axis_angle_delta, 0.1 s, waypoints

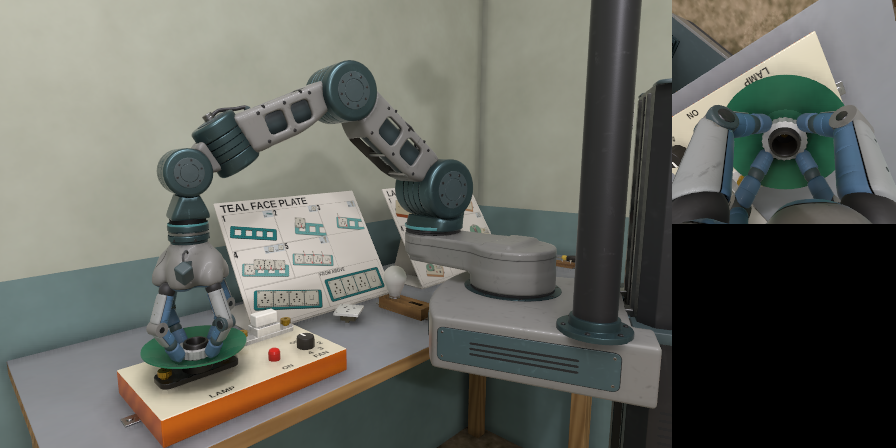R 479 325 88, 0 0 -100, 100 -10 0, 49, tips 0 -33 156, 34 0 156, 0 34 156, -33 0 156. Base. Camera -25 831 374, 45 -88 -15, -89 -45 -2

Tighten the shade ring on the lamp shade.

position: 0.0 0.1 0.1; rotation: 0.00 0.00 -1.00 42.5; gripper: 3.3; thumb: 0.0 1.5 -0.6; index: -2.4 0.0 -1.0; middle: 0.0 -2.5 -1.1; ring: 2.4 0.0 -1.0
base: 0.0 0.0 0.0
